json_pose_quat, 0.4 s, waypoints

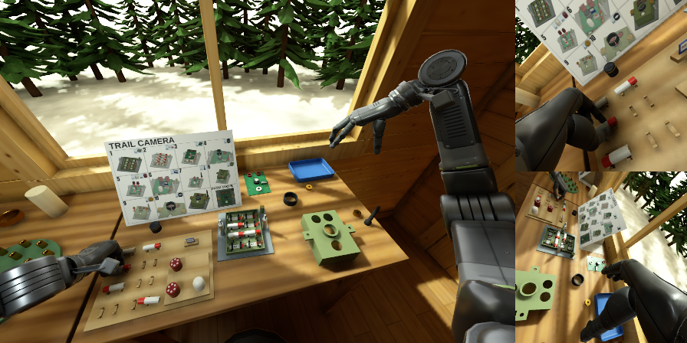R 460 -390 288, 0 0 -100, 50 87 0, 96, tips 15 -12 123, 21 106 124, 4 106 125, -13 107 122, -28 104 102. L 387 320 20, -1 0 -100, -100 -1 1, 1, tips 15 -34 124, 16 -57 125, 6 -44 71, -10 -40 63, -21 -39 57. Base. Camera 95 -19 564, 74 -17 -65, -22 -98 1
{"right": {"position": [0.460, -0.390, 0.288], "rotation": [0.000, 0.257, 0.966, 0.000], "gripper": 0.096, "thumb": [0.015, -0.012, 0.123], "index": [0.021, 0.106, 0.124], "middle": [0.004, 0.106, 0.125], "ring": [-0.013, 0.107, 0.122], "little": [-0.028, 0.104, 0.102]}, "left": {"position": [0.387, 0.320, 0.020], "rotation": [0.002, 0.709, -0.705, -0.002], "gripper": 0.001, "thumb": [0.015, -0.034, 0.124], "index": [0.016, -0.057, 0.125], "middle": [0.006, -0.044, 0.071], "ring": [-0.010, -0.040, 0.063], "little": [-0.021, -0.039, 0.057]}, "base": [0.000, 0.000, 0.000]}

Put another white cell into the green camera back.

{"right": {"rotation": [-0.002, 0.257, 0.966, -0.002]}, "left": {"position": [0.387, 0.316, 0.037], "gripper": 0.000, "thumb": [0.017, -0.050, 0.118], "index": [0.019, -0.042, 0.119], "middle": [0.006, -0.044, 0.066], "ring": [-0.010, -0.041, 0.058], "little": [-0.021, -0.039, 0.054]}}
